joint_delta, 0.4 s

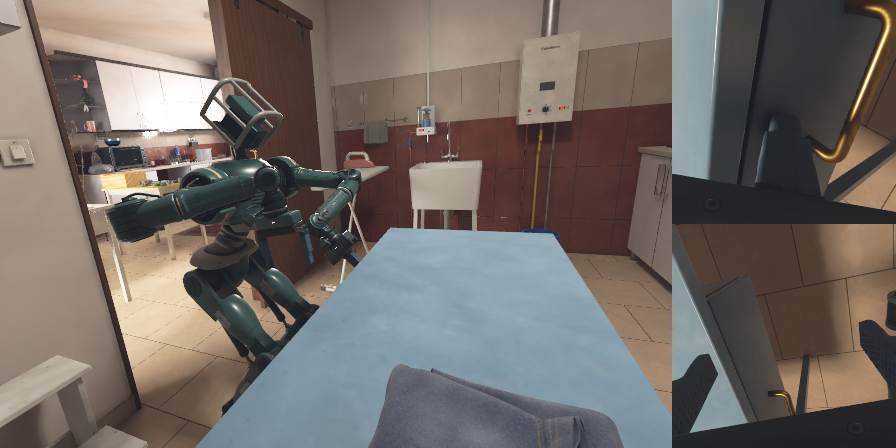R joints 93 76 -80 120 -90 93 -46, 403 -329 879, 17 1 -99, -99 -1 -17, 110. L joints 87 4 -110 100 35 -84 20, 492 -47 753, 74 1 -67, -67 0 -74, 0. Torso joints 244. Base. Camera 848 -990 1172, -41 88 -25, 91 40 -8

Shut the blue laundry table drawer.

R500500500499500500500500 L498501503497501502495500 B500500500
